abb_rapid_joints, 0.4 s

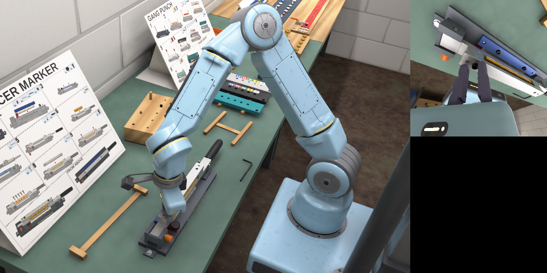R joints 6 37 57 120 -59 55 -162, 403 249 946, 1 0 -100, 72 -70 1, 17. Torso joints 518. Base. Camera 85 862 1717, 28 -73 -62, -90 -42 9
MoveAbsJ [6.2,37.3,57.3,120.1,-59.3,54.8,-161.6], vmax, fine, tool0;
g_MoveTo 16.8;
Set_torso [518.3];
Set_base [0.0,0.0,0.0];

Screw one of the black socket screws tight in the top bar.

MoveAbsJ [6.2,37.3,57.2,120.2,-59.3,54.7,-161.8], vmax, fine, tool0;
g_MoveTo 0.0;
